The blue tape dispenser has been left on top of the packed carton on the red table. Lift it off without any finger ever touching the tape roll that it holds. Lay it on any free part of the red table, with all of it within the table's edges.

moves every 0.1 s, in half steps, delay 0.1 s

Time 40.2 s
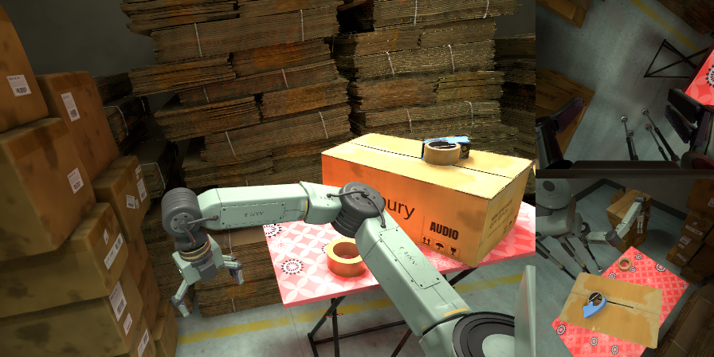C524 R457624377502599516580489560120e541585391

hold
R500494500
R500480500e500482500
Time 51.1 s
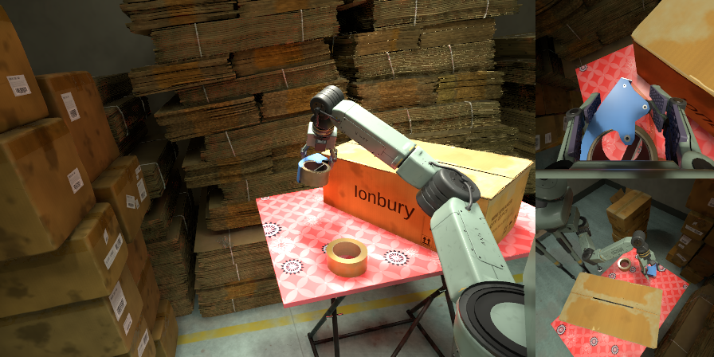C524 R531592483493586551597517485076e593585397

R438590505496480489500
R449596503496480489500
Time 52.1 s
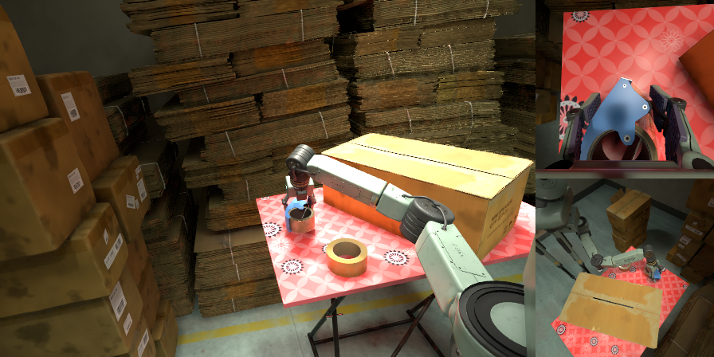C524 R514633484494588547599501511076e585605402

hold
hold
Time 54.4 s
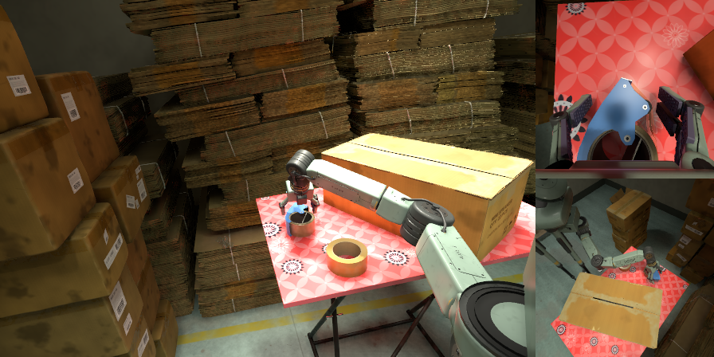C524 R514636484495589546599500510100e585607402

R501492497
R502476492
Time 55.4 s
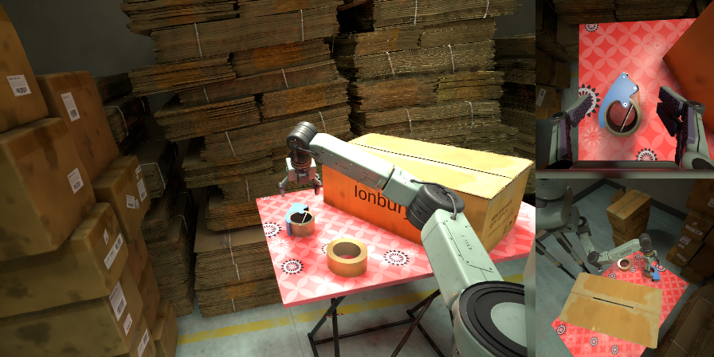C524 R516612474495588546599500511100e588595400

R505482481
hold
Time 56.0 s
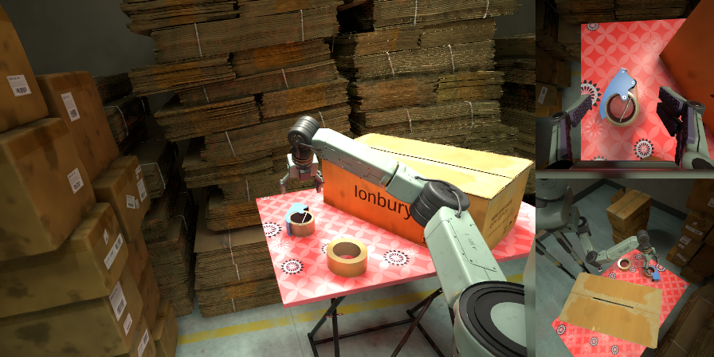C524 R517609471495589546599500510100e590593400

hold
hold
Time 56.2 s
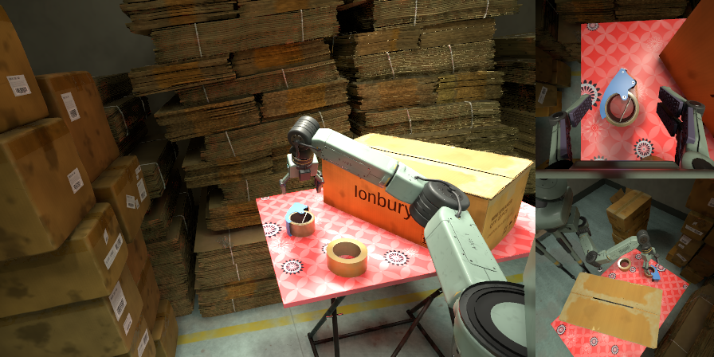C524 R517609471495589546599500511100e590593400

hold
hold
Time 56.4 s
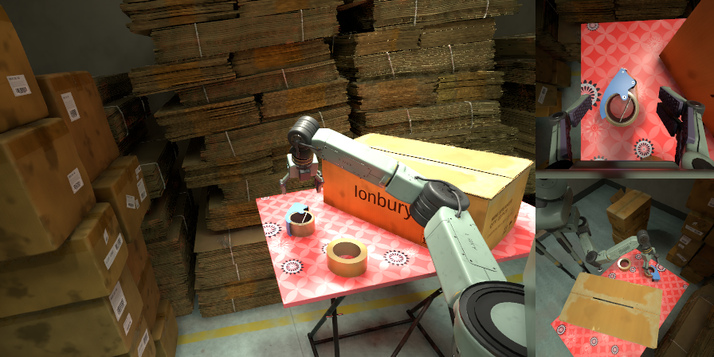C524 R517609471495589546599500510100e590593400

hold
hold
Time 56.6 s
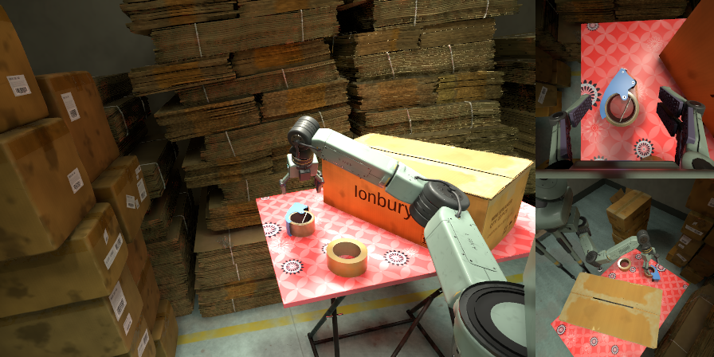C524 R517609471495589546599500510100e590593400

done
